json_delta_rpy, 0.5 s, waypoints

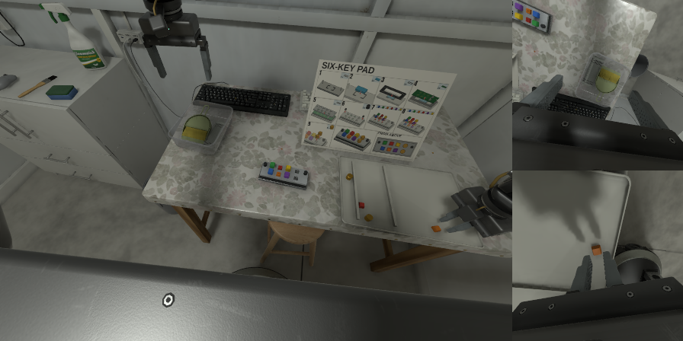R 359 -521 56, 0 0 -100, -97 -25 0, 20. L 588 235 325, 0 0 -100, 0 100 0, 110. Base. Camera 121 7 603, 56 5 -83, 10 -100 0

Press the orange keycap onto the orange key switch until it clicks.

{"right": {"position": {"x": 2.0, "y": 2.0, "z": -37.2}, "rotation": {"roll": -0.5, "pitch": 0.0, "yaw": 0.0}, "grip": 0.23}, "left": {"position": {"x": 0.2, "y": 0.2, "z": -0.2}}}
